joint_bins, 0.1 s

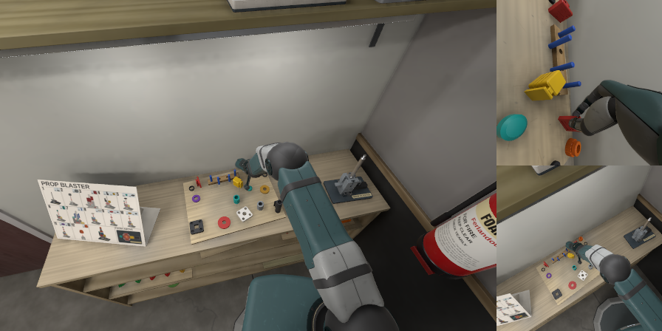R joints -28 73 76 -15 -42, 674 317 54, 42 -23 -88, 49 87 0, 0, tips 15 36 124, 16 54 125, 6 44 67. Torso joints 781. Base. Head 11 51. Camera 15 187 927, 61 12 -78, 19 -98 0

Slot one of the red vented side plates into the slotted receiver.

128 127 129 128 128 0 128 128 128 128 128 128 128 128 128 128 128 128 128 128 128
